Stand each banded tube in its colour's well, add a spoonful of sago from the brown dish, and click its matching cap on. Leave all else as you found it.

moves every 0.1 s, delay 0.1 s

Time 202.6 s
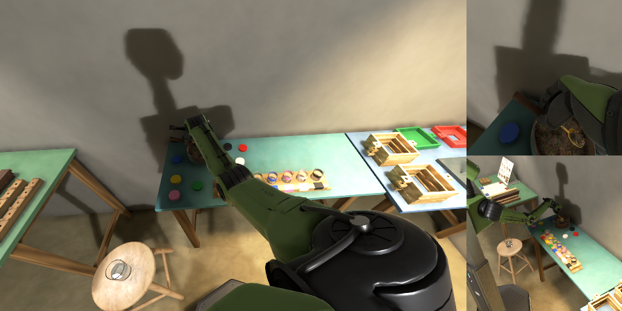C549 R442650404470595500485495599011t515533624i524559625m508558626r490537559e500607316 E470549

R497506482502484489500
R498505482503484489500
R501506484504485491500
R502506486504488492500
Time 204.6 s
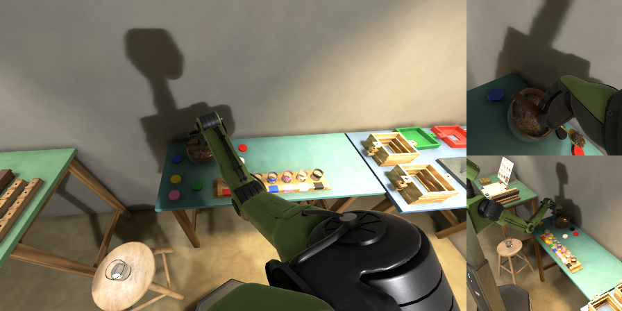C549 R467645397494600503472496596011t515533624i524559625m508558626r490537559e514618311 E470549

R540500509500512500500
R540500510500512500500
R535500510500511500500
R529500507500509500500
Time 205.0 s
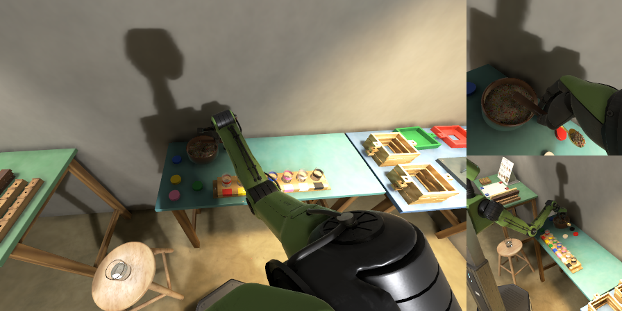C549 R484645401495600504490496599011t515533624i524559625m508558626r490537559e524619313 E470549

R519499505500506500500
R509499502
hold
hold
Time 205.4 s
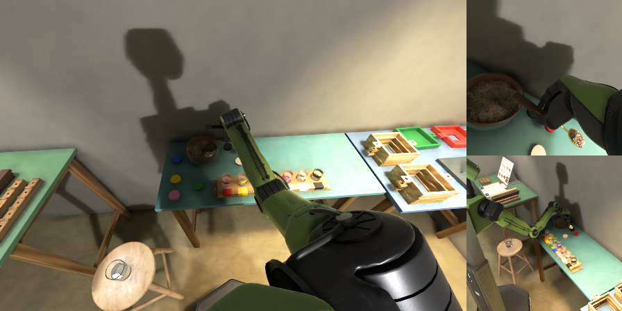C549 R490645403495600504497496600011t515533624i524559625m508558626r490537559e527619313 E470549

hold
B498500496
B493500484
B485500466
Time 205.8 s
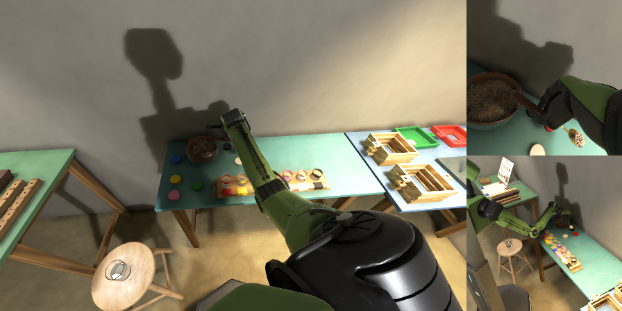C549 R491645403495600504497496600011t515533624i524559625m508558626r490537559e527619313 E470549

R503498498500500500500 B478501450
R503498498 B473502438
R502499499 B470502432
B470502434
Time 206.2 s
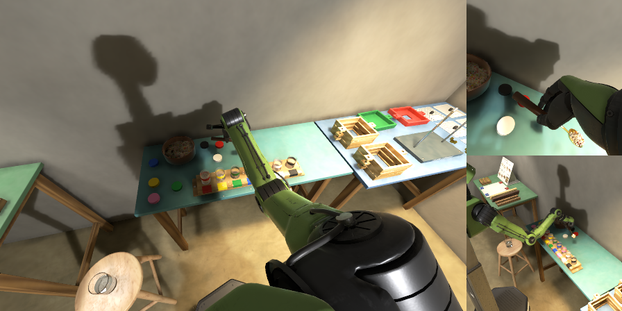C549 R491645403495600504497496600011t515533624i524559625m508558626r490537559e523618315 E470549

B472502439
B477501449
B483501463
B491500480
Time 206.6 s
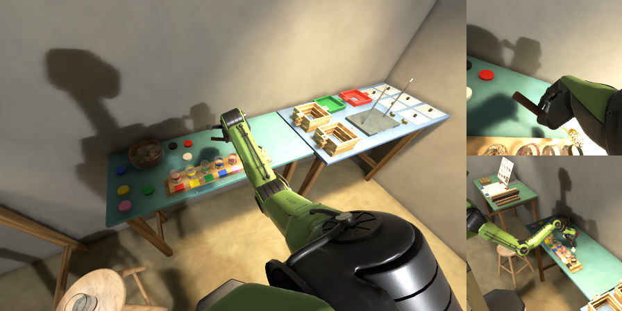C549 R491645403495600504497496600011t515533624i524559625m508558626r490537559e525619315 E470549

R498501501
R497501501
hold
hold
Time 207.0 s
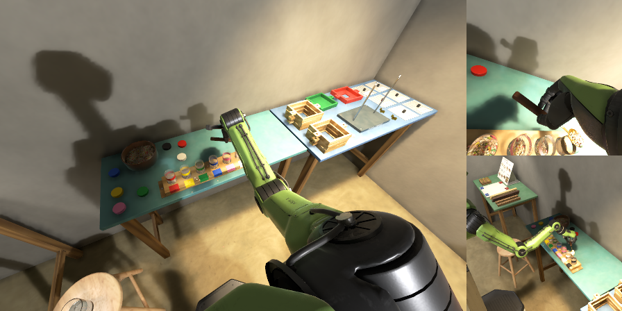C549 R491645403495600504497496600011t515533624i524559625m508558626r490537559e527619313 E470549

hold
hold
hold
hold
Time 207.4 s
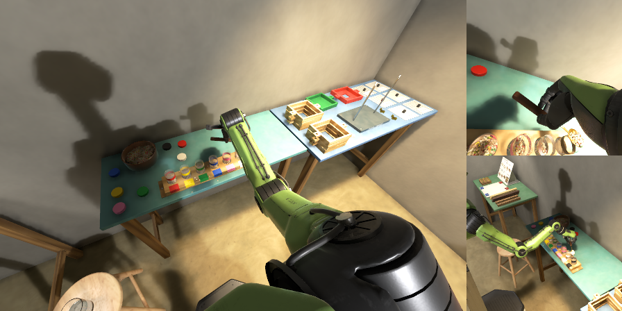C549 R491645403495600504497496600011t515533624i524559625m508558626r490537559e527619313 E470549

R501503502500502502500
R502505504500504503500
R501505503500504502500
R500502501500502501500
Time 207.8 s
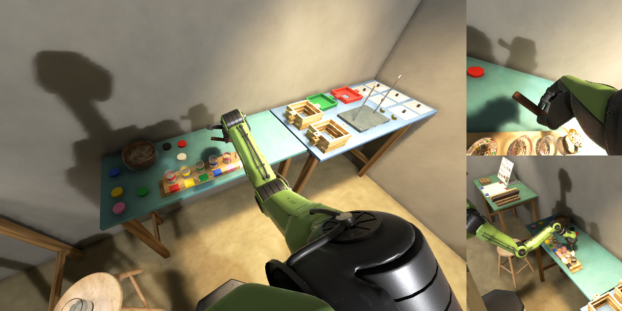C549 R491647404493600504501496600011t515533624i524559625m508558626r490537559e527618314 E470549

R500500500
hold
hold
R501497505500505503500
R503495510501509506500
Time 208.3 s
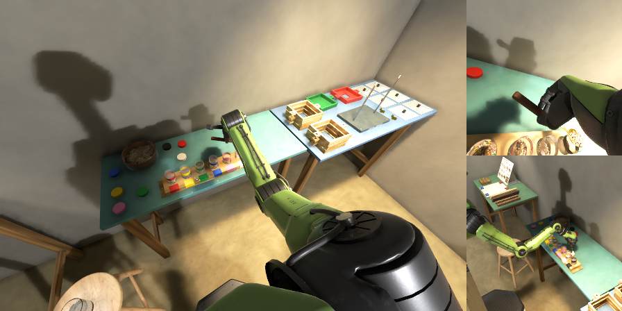C549 R491647404492600504502496600011t515533624i524559625m508558626r490537559e527618314 E470549

R505494512501511508500
R506495512501512508500
R507494511502512508500
R508494510503511508500
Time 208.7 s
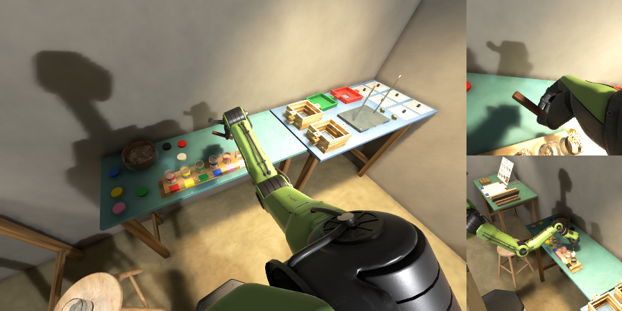C549 R492645409483598507517496598011t515533624i524559625m508558626r490537559e528616316 E470549

R509494509503511509500
R509494509503512509500
R510493508504512510500
R511493506505511510500
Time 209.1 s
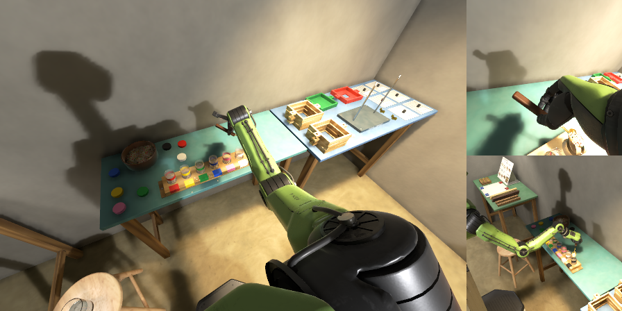C549 R495642414470594516536496593011t515533624i524559625m508558626r490537559e531616317 E470549

R511493504505511510500
R511492503505511510500
R512492502506510510500
R512493501507509511500
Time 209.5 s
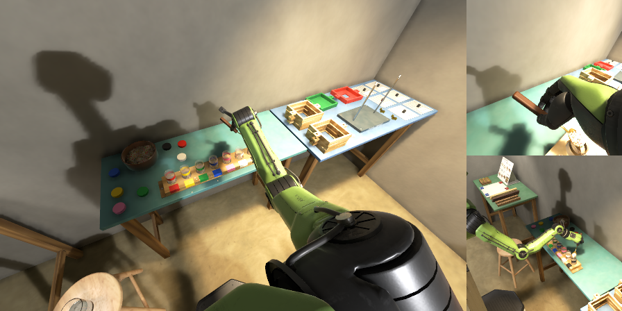C549 R499639416461588527550496587011t515533624i524559625m508558626r490537559e535617315 E470549

R513493499508508511500
R513492497508507511500
R512493495509506511500
R511493494509505511500
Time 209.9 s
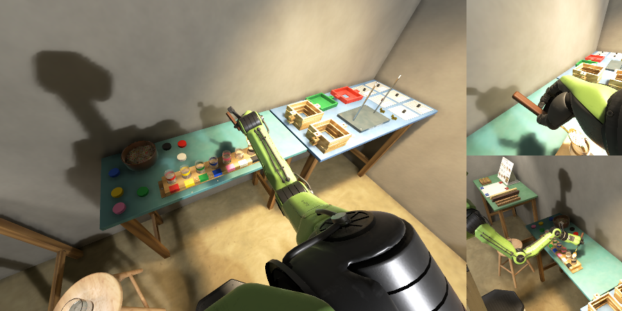C549 R505635416451576543562495579011t515533624i524559625m508558626r490537559e545620310 E470549

R510494493509503511500
R510493493509502511500
R510494492509500511500
R510495491510499511500
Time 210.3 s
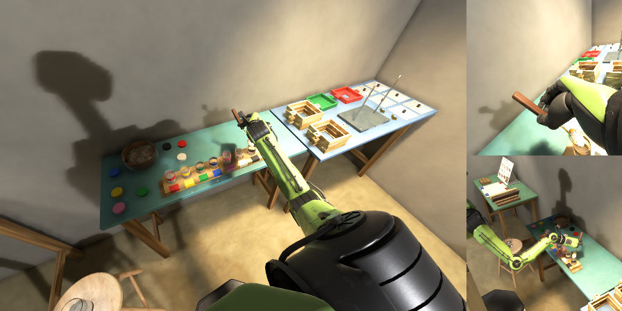C549 R508632414443563553565495576011t515533624i524559625m508558626r490537559e552622305 E470549

R511495489510497512500
R512495488511495514500
R514496486512491516500
R517496486512487517500
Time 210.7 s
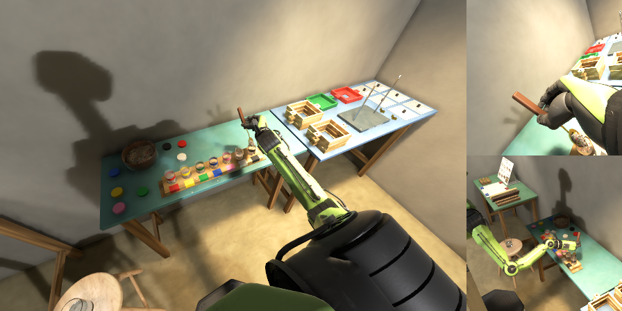C549 R513629410431543558563496578011t515533624i524559625m508558626r490537559e565622299 E470549

R519497487511484519500
R520498489510483520500
R521501492509483520500
R522502494509485521500
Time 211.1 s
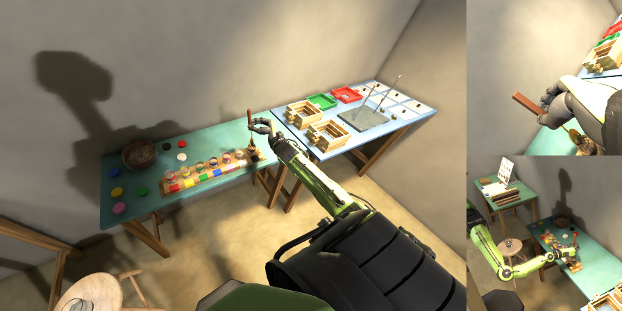C549 R520627404412513546546497589011t515533624i524559625m508558626r490537559e579616294 E470549

R521504495508488521500
R518505497506491519500
R510503498504495512500
R503500499
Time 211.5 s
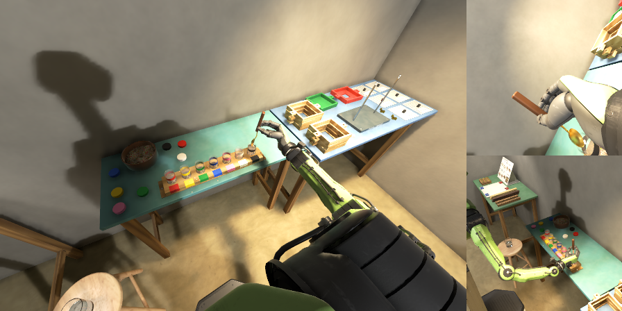C549 R529627402406482530530499595011t515533624i524559625m508558626r490537559e576617296 E470549

hold
hold
hold
hold
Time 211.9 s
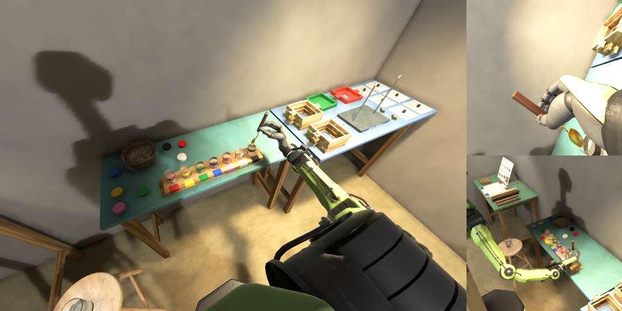C549 R530627401406478528529498596011t515533624i524559625m508558626r490537559e575617297 E470549

hold
R496493501499501497500
R492487502498502493500
R486485502497504487500
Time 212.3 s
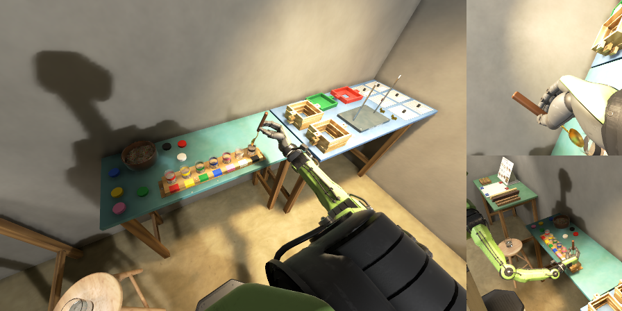C549 R529627402406480528529498596011t515533624i524559625m508558626r490537559e576617297 E470549

R482487502495508484500
R480488503494511482500
R480489504494513483500
R484492505494513486500
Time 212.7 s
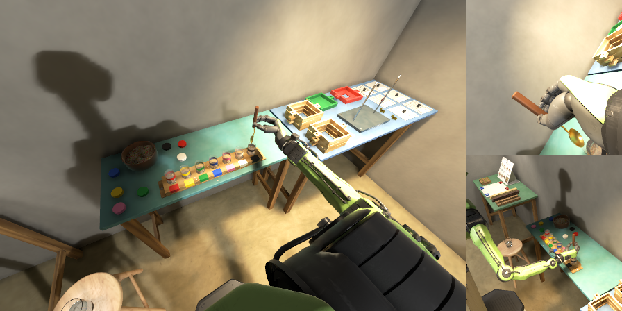C549 R521621404409506540540497591011t515533624i524559625m508558626r490537559e582613295 E470549

R489494504495511490500
R496497502496508492500
R501498500496506493500
R508498497495507491500
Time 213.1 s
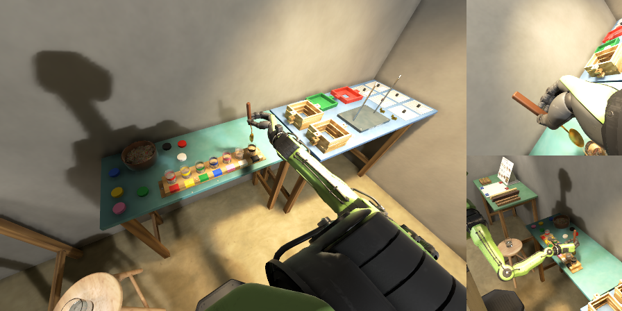C549 R518620405417520551552497585011t515533624i524559625m508558626r490537559e580614295 E470549

R512498495493509489500
R515497493491513487500
R515497492489515487500
R515498493488517487500
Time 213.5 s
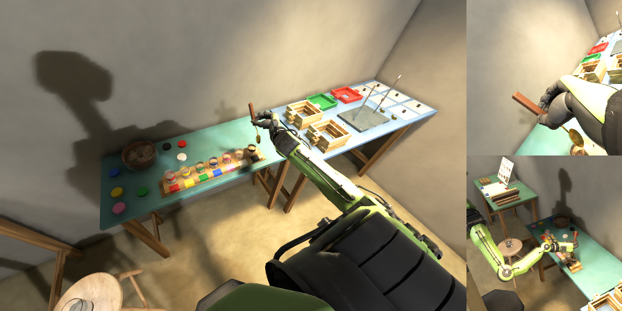C549 R523620404429538559562496578011t515533624i524559625m508558626r490537559e583611296 E470549

R515498494487517487500
R516498494486516487500
R516498494485515488500
R518501494483514488500
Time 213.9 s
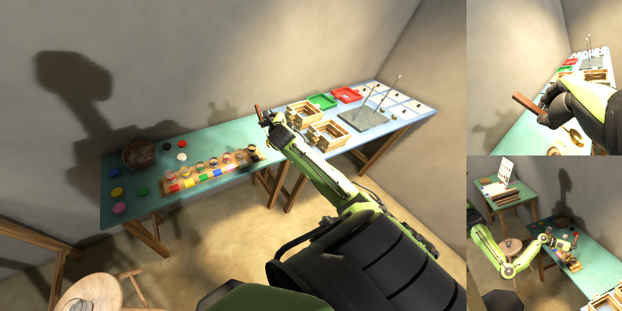C549 R531620401453561564579495562011t515533624i524559625m508558626r490537559e579612299 E470549

R519506495482512489500
R518520496484507491500
R515534497488502493500
R510543498493497496500
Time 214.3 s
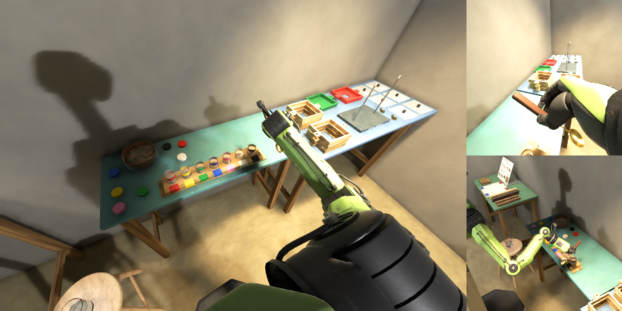C549 R539624398474580554587495549011t515533624i524559625m508558626r490537559e572614305 E470549

R504544499497493498500
R501538499499492500500
R500528500500494500500
R500514500
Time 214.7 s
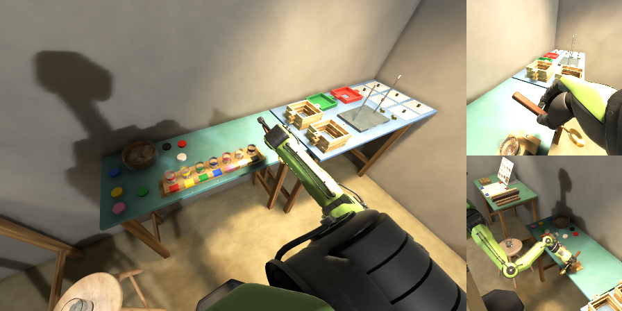C549 R541642398474585546583495556011t515533624i524559625m508558626r490537559e572617299 E470549

hold
hold
hold
B504500498
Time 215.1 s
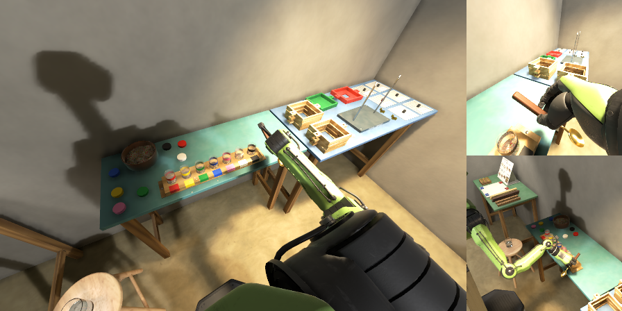C549 R541646398473585545581495558011t515533624i524559625m508558626r490537559e573618298 E470549

B516500490
B531499481
R498502503500499500500 B545499473
R498503503500500500500 B553499470
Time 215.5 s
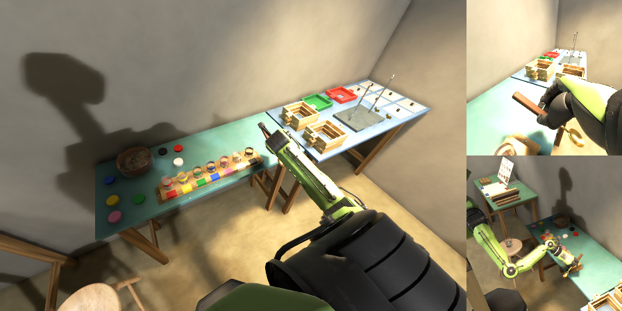C549 R541645398472585546581495558011t515533624i524559625m508558626r490537559e572618299 E470549

B555499469
R501500500 B550499470
B539499476
B523500485
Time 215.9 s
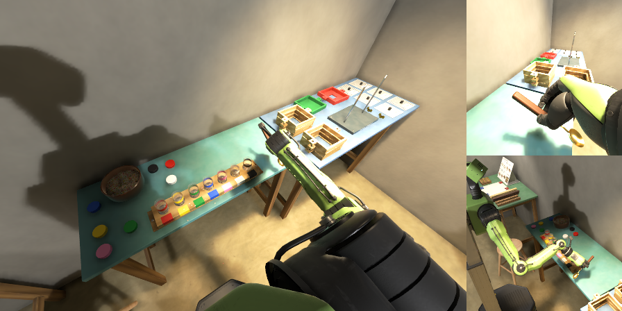C549 R542646397473585545581495558011t515533624i524559625m508558626r490537559e574618296 E470549

R500498498 B507500498
B500500510
B499500522
B499500534
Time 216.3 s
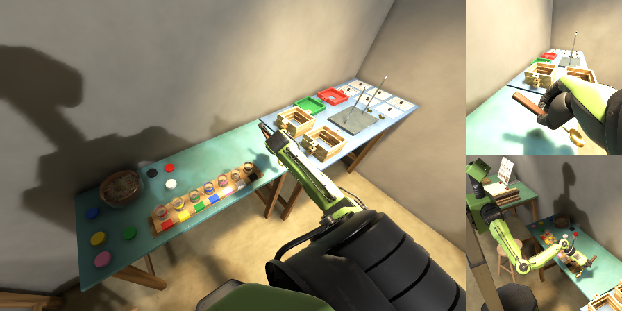C549 R541645398472584546581495558011t515533624i524559625m508558626r490537559e572618299 E470549

R497501502 B499500546
R498500501500499500500 B500500557
B501500565
R499499499 B500500572
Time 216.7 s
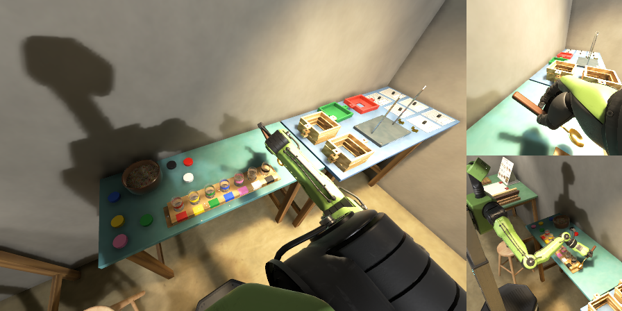C549 R541645398472584546581495559011t515533624i524559625m508558626r490537559e572618298 E470549

B500500577
R499500500 B500500579
B500500579
B500500577
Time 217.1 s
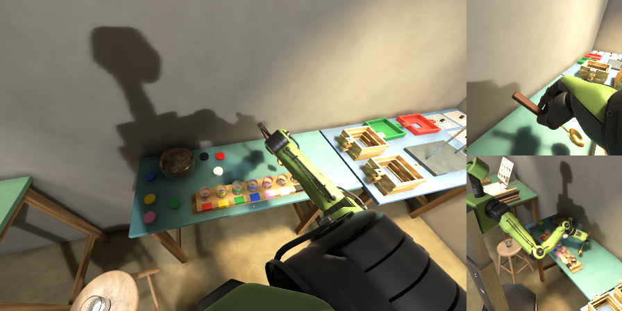C549 R541646398472585545581495559011t515533624i524559625m508558626r490537559e575618296 E470549

B500500572
B500500566
B500500558
B500500548
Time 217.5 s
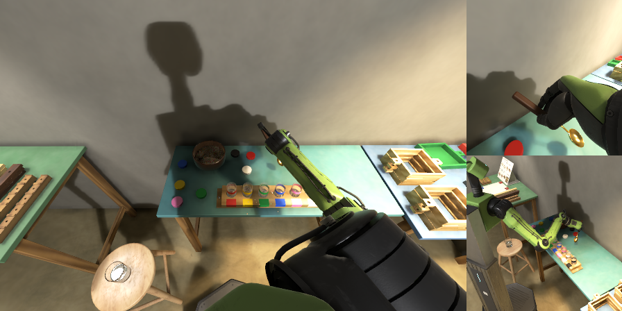C549 R541646398472585545581495559011t515533624i524559625m508558626r490537559e572618298 E470549

B500500536
R501500499 B501500524
R502500499 B501500511
hold
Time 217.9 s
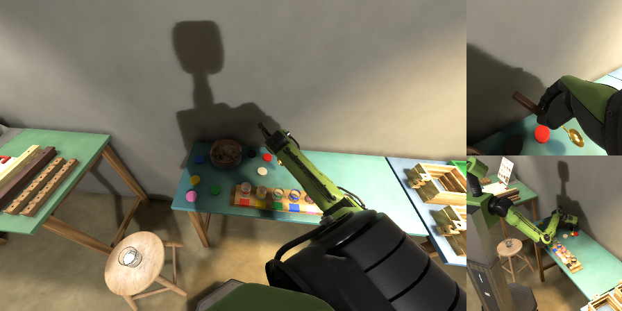C549 R541646398472585545581495558011t515533624i524559625m508558626r490537559e573618298 E470549

R501500500500500500500
hold
hold
hold
R506500498497503498500
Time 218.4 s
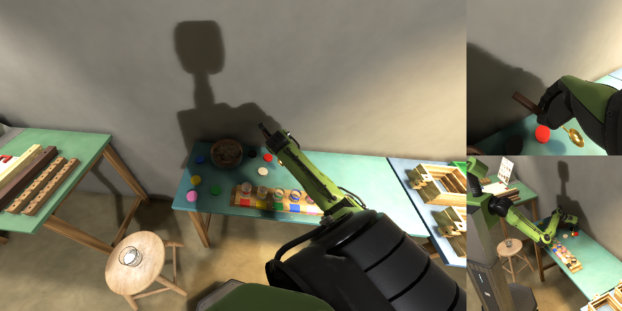C549 R541646398472585545581495558011t515533624i524559625m508558626r490537559e573618298 E470549

R513499496493507496500
R520499494489511494500
R525499492486513493500
R529499491483515492500
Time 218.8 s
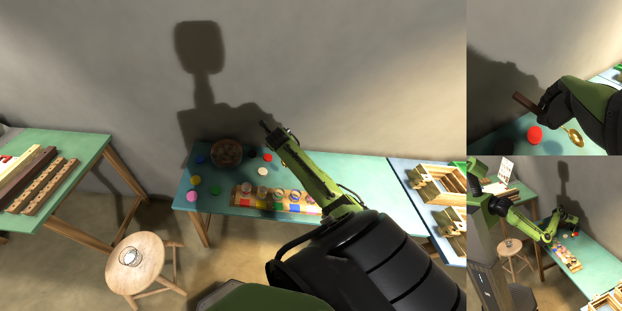C549 R546646396481590540586496551011t515533624i524559625m508558626r490537559e572617300 E470549

R532499491481516492500
R534502491480515493500
R534507491480513494500
R529519492483506495500
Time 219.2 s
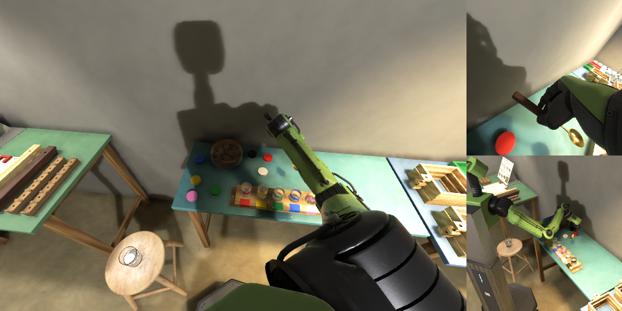C549 R560646392497598517595497532011t515533624i524559625m508558626r490537559e568614308 E470549

R522531493487497497500
R513542495493488498500
R505545498498483499500
R501537499500484500500
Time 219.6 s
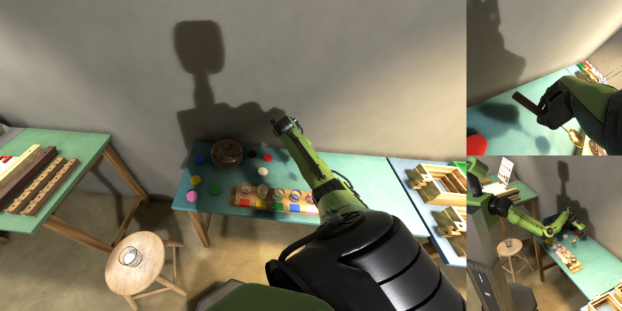C549 R569659388502600498594498534011t515533624i524559625m508558626r490537559e566613309 E470549

R499526500501487500500
R498518500501490500500
R499514500501493500500
R500508500
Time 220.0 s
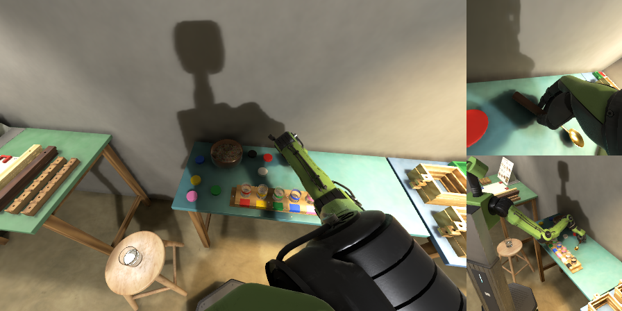C549 R570671388503600498585498552011t515533624i524559625m508558626r490537559e567617304 E470549

R500503500500499500500
hold
hold
R499500500t502516494i499493497m499492496
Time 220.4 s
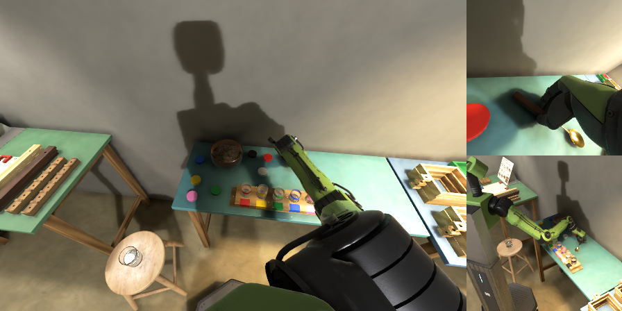C549 R570673388503600499583498555011t515533624i524559625m508558626r490537559e568617303 E470549

Rt501506498i500498499m500497499
R500499500t500499500i500501500m500501500
R500497500t500498500i500502500m500502500
R500489500500505500500t500497500i500503500m500503500
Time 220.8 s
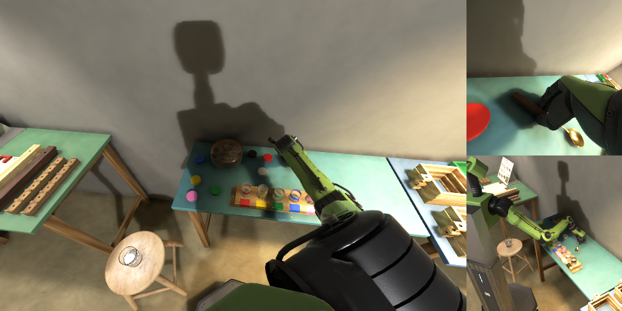C549 R570673388503600499584498555014t515531624i525560625m508560626r490537559e568617303 E470549

R499481500500509500500t500496500i500504500m500504500
R493472503500507500500t500489500i500512500m500513499r500501503
R486468506t500482500i499519501m499520499r500501504
R476474510500492501500t500477500i499525501m499524500r500502506
